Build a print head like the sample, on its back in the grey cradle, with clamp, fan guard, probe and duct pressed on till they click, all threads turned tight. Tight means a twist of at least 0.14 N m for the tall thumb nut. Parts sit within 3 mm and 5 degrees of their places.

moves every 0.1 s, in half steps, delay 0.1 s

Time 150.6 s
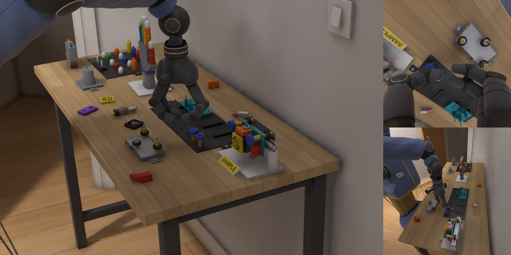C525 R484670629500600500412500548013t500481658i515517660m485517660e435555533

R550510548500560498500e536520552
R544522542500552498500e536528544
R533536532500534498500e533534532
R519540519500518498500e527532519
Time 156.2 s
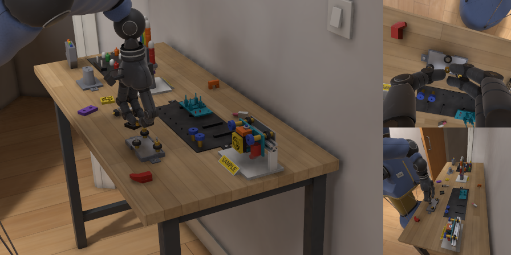C525 R456672624501600500443501582003t500486658i515513660m485510659e431559521

R496514500
R496504502
hold
hold
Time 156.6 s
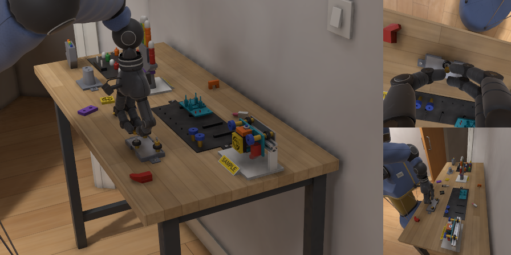C525 R455675624500600500443500582003t500486658i515513660m485510659e432560521

hold
R500500500
R502502500
R502504500
R500504502
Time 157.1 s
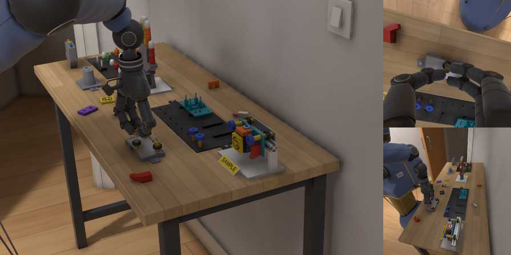C525 R456675623500600500443500582003t500486658i515513660m485510659e432560521

R498504502
R498504502
R498504500
R498506502
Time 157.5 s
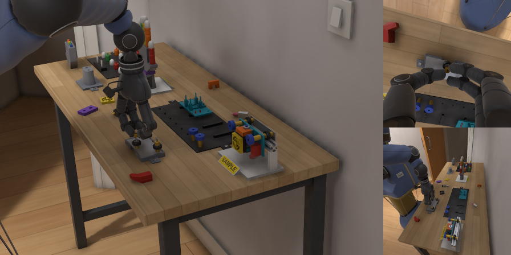C525 R456677624500600500443500582003t500486658i515513660m485510659e433561521

R498512502
R498514502
R498508502
hold
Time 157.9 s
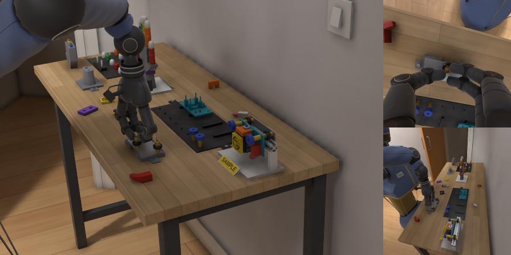C525 R456680624500600500443500582003t500486658i515513660m485510659e434563521

hold
Rt500501500i500498499
Rt500501500i500499500
Rt500499500i500501500m500501500
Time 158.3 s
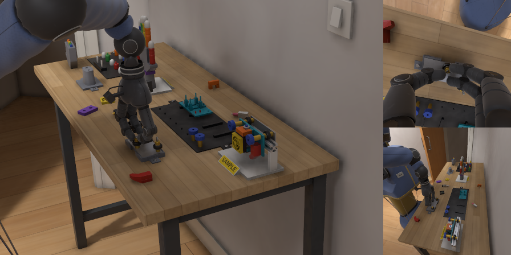C525 R456680624500600500443500582003t500486658i515513660m485510659e435563521

Rt500497500i500503500m500503500
Rt500496500i500504500m500504500
Rt500496500i500504500m500505500
Ri500502500m500505501
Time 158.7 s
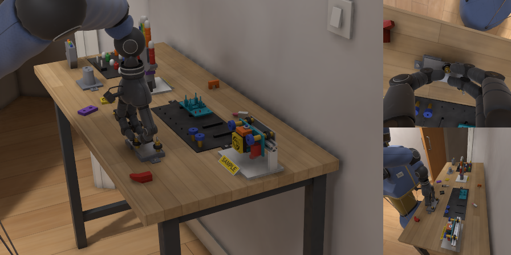C525 R456680624500600500443500582008t500483659i515515660m485512659e435563521

hold
R498496500
R498490500
R498482502
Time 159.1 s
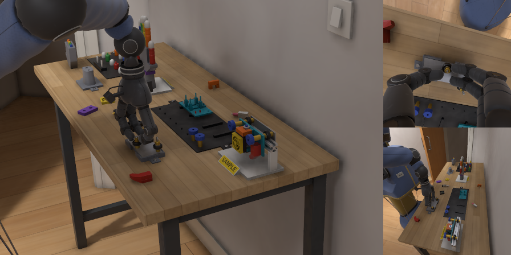C525 R456680623500600500443500582013t500481658i515517660m485517660e435563521

R498474502e488488495
R498472502e486486495
R498480502
R498492502
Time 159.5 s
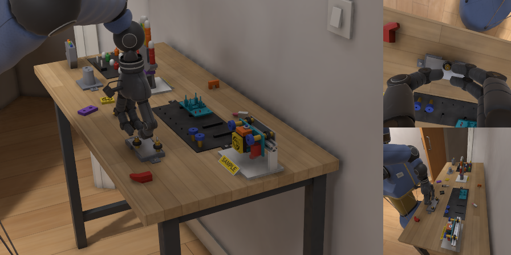C525 R456675624500600500443500582013t500481658i515517660m485517660e432560521

hold
hold
Rt500497503i500503503m500503503
Rt500482514i500518513m500519513
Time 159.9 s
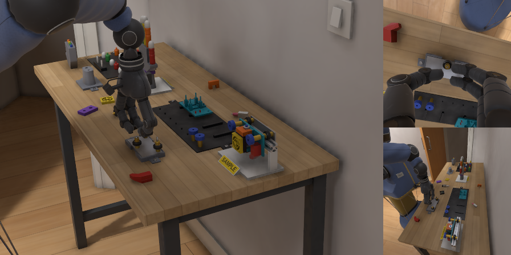C525 R456675624500600500443500582013t500481659i515517660m485517660e432560521

Rt500457521i500544520m500545520
Rt500440515i500559515m500559515
Rt500450504i500551504m500551504
Rt500469496
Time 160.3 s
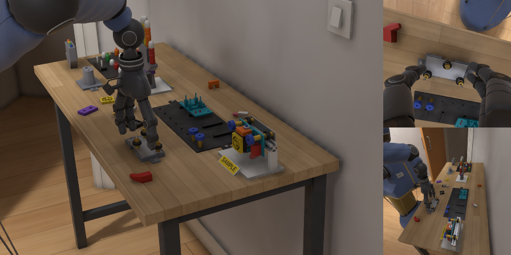C525 R456675624500600500443500582134t500421680i515577681m485578681e432560521

Ri500513497m500513497
hold
hold
R500480504t500508500i500492500m500493500
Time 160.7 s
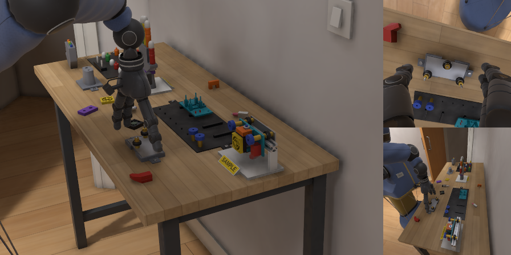C525 R456675624500600500443500582152t500408677i515590678m485590679e432560521

R503462512t500512500i500489500m500489500
R515458531500502500500t500511499i500490499m500490499
R528466551500504500500t500507499i500496499m500495499
R541482570500506500500t500502502i500498501m500499501e525484569
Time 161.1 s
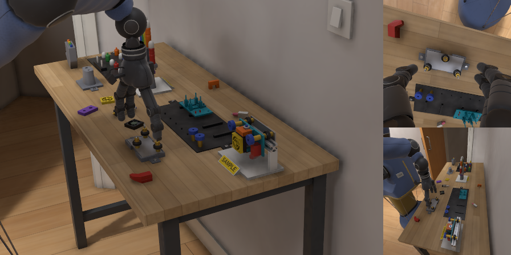C525 R458668628500600500444500583134t500421677i515578678m485578678e431557523

R548492580500508500500t500497500i500497500m500498500
R550496584500508498500t500501500m500496500
R550498586500508498500t500503499m500497499
R548498586500508498500t500504500i500498500m500499500e530502587
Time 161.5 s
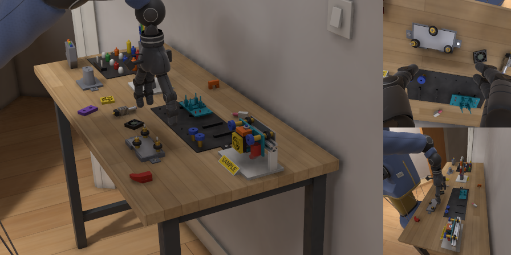C525 R469667645500600500449500586130t500422677i515575678m485575679e438555541

R548498586500508498500t500512501i500491501m500492501e526504587
R550496586500508498500t500501500i500498500m500498500e524508585
R550498584502506498500t500508501i500493501m500492501e524510585
R548498582502506498500t500495499i500505499m500504499
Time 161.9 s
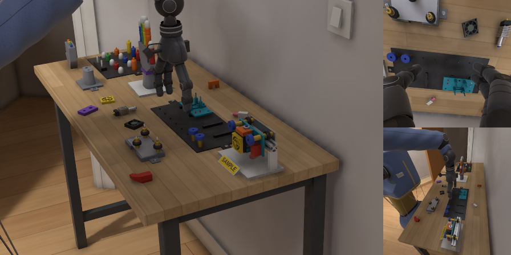C525 R482667666499600499454500589118t500429678i515569679m485570679e445555566

R546498580500508498500
R539508568500506498500
R530518553500504496500
R517522531
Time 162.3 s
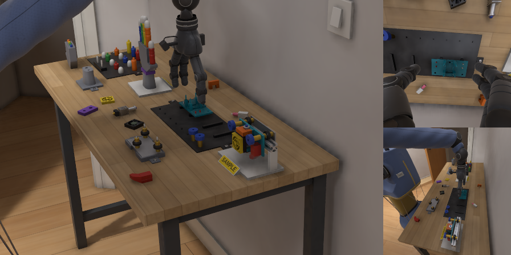C525 R491669681499600499458501591126t500425677i515574678m485574678e448558582

R505522514502500498500
R500514504
R498506500
R498500502
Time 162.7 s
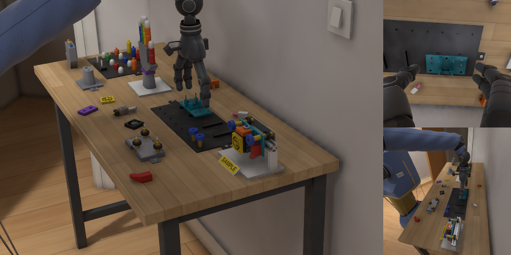C525 R492673683500600500459500591126t500425677i515574678m485574678e450561583

hold
hold
hold
R498518498e506510502
R498538496e512520501
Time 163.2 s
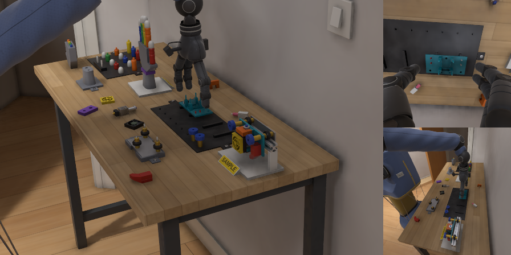C525 R492673683500600500458500591126t500425677i515574678m485574678e450561583

R498540498
R500528500
R498514500
R496506500
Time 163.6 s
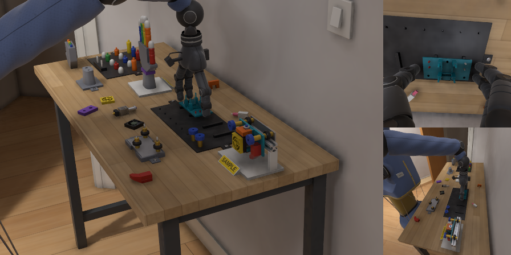C525 R492681682500600500458500591126t500425677i515574678m485574678e452565583

hold
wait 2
Rt500506500i500495500m500495500
hold
Ri500494500m500495500
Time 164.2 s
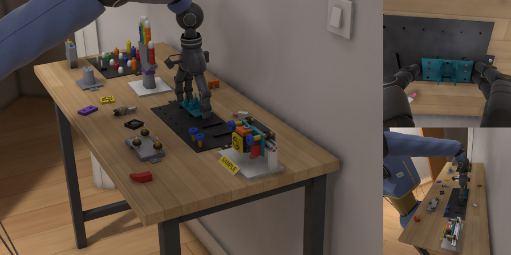C525 R492682682500600500458500591121t500428677i515572678m485571678e452565583

Ri500494500m500495500
Rt500501500i500494500m500494500
Rt500499500i500494500m500494500
Ri500499500m500499500
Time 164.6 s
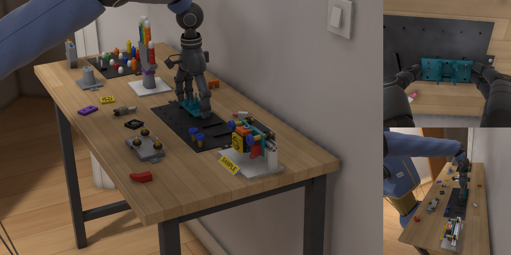C525 R492682682500600500458500591113t500430677i515566678m485566678e452565583

Rt500505501i500498501m500498501
Rt500508501i500497501m500497501
hold
Rt500507500i500494500m500494500
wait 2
Rt500507501
hold
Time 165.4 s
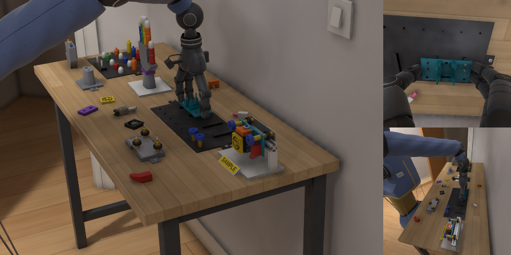C525 R492682682500600500458500591111t500430676i515564678m485564678e452565583

R498490502
R498474502
R494456496
R489440487
R479436469e475464469
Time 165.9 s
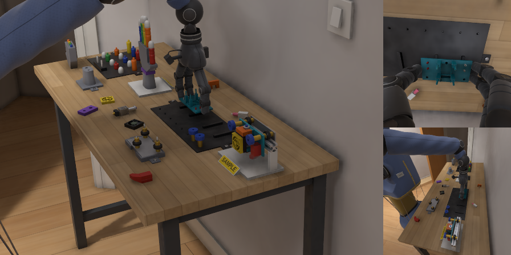C525 R492677682500600500458500591111t500430677i515564678m485564678e451563582

R464444446
R453460428
R448480416498500500500
R444494413e482494411
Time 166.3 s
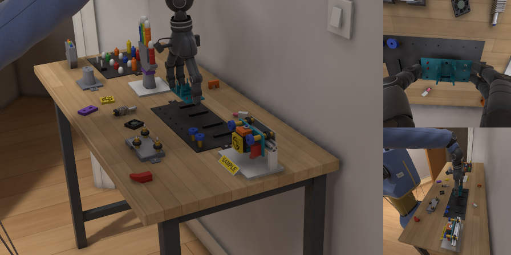C525 R485666671501600500458500591111t500430677i515564678m485564678e445556569

R444498413e480496409
R444498411e476500409
R444500411e474504409
R444500413498500500500e472506411
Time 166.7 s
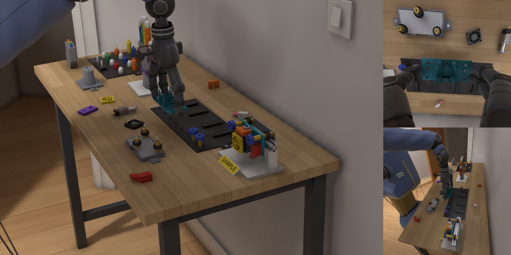C525 R473665651502600500458501591111t500430677i515564678m485564678e440554549

R446498413e470506413
R452498422e461496424
R457502434e455480442
R468510452e468488460
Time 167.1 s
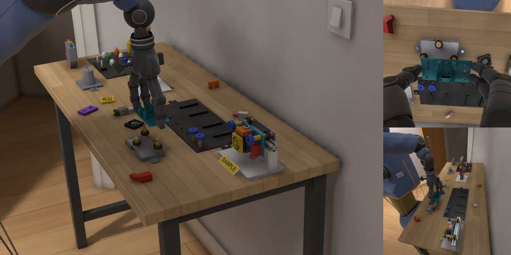C525 R462666632502600500458501591111t500430677i515564678m485564678e432554530

R481518475e491506476
R490520490
R496510498
hold
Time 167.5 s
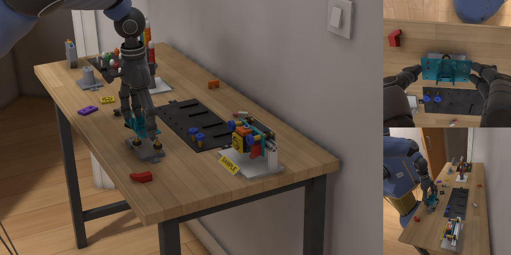C525 R458669625502600499458501591111t500430677i515564678m485564678e428553524

hold
hold
hold
R500504502
R502510502
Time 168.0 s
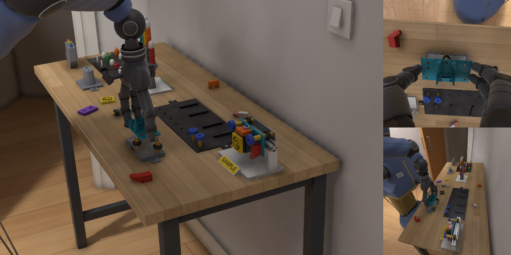C525 R458670625502600499458501591111t500430677i515564678m485564678e429553524

R502508502
R500504500
hold
R496500502
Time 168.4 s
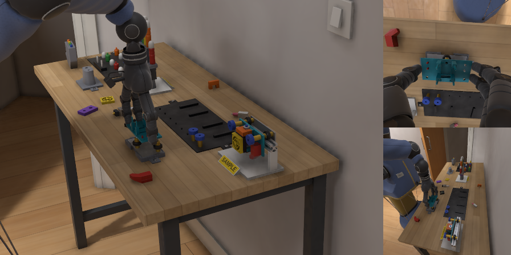C525 R458672625501600499458502591111t500430677i515564678m485564678e430554524

R498502502
R498502502
hold
hold
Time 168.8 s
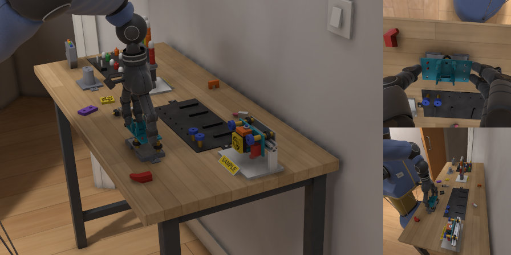C525 R458673625502600499458502591111t500430677i515564678m485564678e430555524

hold
R498502502
R498506502
R498508502
R498506500
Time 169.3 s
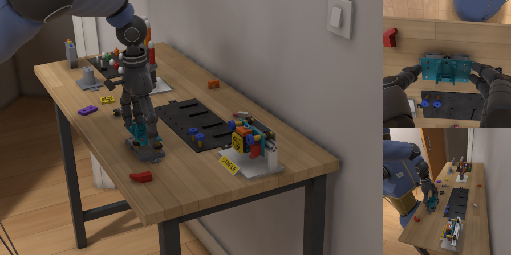C525 R458674625502600499458502591111t500430677i515564678m485564678e431555524

R498506500
R498504502
hold
hold
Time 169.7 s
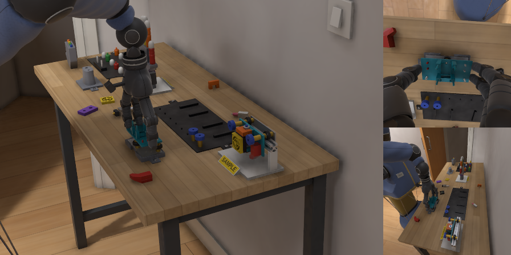C525 R458675625502600499458502591111t500430677i515564678m485564678e431556524

Rt500505501i500496501m500497501
Rt500502500i500499500m500499500
Rt500499500i500501500m500501500
Rt500498500i500502500m500502500
Rt500497500i500503500m500503500
Rt500496500i500504500m500504500
Ri500506500m500506500
Rt500499500
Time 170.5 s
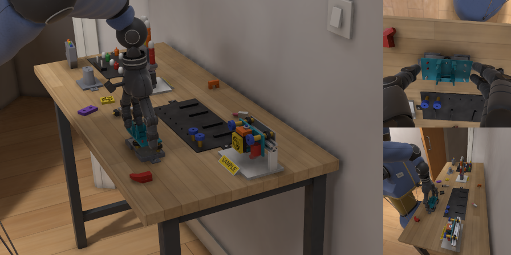C525 R458675625502600499458502591122t500425677i515570678m485570678e431556524

hold
Rt500501500
R498496502
R498488502
R498476500
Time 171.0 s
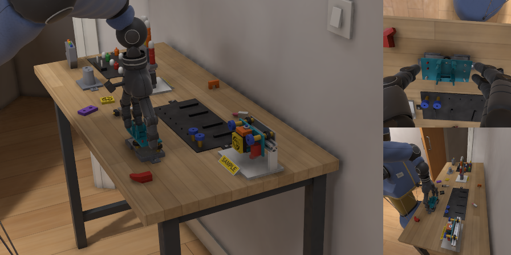C525 R458674625502600499458501591123t500426676i515572678m485572678e431556524

R498464500e484484495
R498460502
R498472502
R498490502
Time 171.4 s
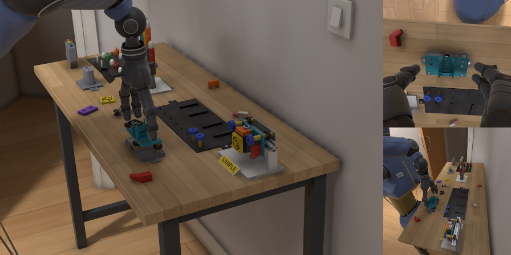C525 R458668625502600499458501591123t500426676i515572678m485572678e428552524

hold
hold
R498488502t500505500i500495500m500496500
R500478502t500513500i500488500m500488500
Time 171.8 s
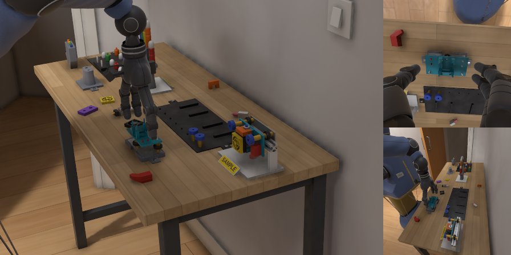C525 R458667625501600499458501591123t500426676i515572678m485572678e428552524

R502474502i500488500m500488500
R506472504500498500500t500508500i500488500m500488500
R514472507500488500500t500504500i500488500m500488500
R522474507498480500500t500504500i500488500m500488500
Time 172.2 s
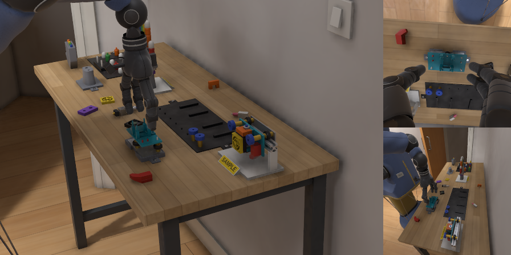C525 R460662626502600499457501590096t500439677i515557678m485558678e426551524

R526480509498472500500t500506500i500488500m500488500e499488516
R528486511500468500500t500508500i500488500m500488500e501490516
R530490509500466500500t500509500i500488500m500488500e503494514
R532494507500466500500t500511500i500488500m500488500
